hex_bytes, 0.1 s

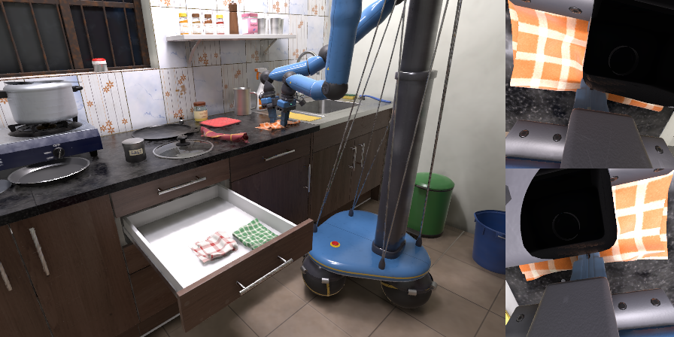R 98 359 1579, 13 98 -14, -75 0 -66, 3. L 149 360 1519, -12 98 14, 75 0 66, 3. Base. Camera 1182, -1 37 93, 100 4 0

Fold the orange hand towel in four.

8167FC79E7FC80180DF9080D80179A80680A80FF48800800800
